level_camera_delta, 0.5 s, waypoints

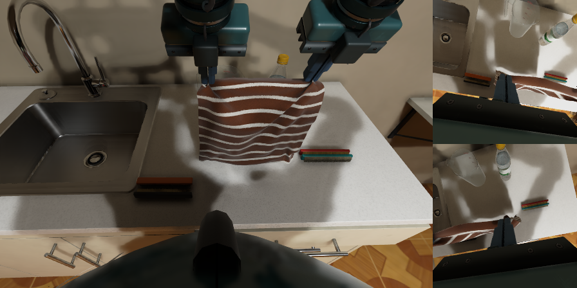R 174 190 344, -2 92 40, 100 1 1, 2. L -15 193 340, -1 92 39, 100 1 1, 2. Base. Head 0 48. Camera 1403, 0 74 67, 100 0 0

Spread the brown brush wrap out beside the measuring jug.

R507468464491501500501 L507468466491501500501 B500500500 E500500
